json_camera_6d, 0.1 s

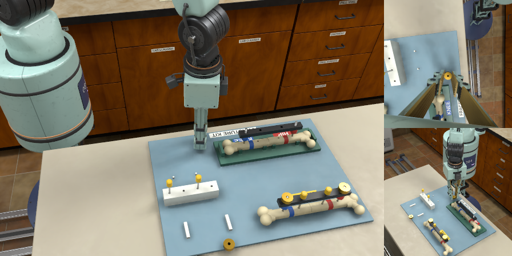R 23 28 1009, -1 70 71, 6 -71 70, 23. Base. Camera 775, 1 -70 -71
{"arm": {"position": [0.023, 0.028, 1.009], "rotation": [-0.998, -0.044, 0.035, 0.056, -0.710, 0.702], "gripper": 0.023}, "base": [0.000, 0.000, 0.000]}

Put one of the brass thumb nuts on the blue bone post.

{"arm": {"position": [0.027, 0.010, 0.990], "rotation": [-1.000, 0.006, -0.014, -0.014, -0.712, 0.703], "gripper": 0.014}, "base": [0.000, 0.000, 0.000]}
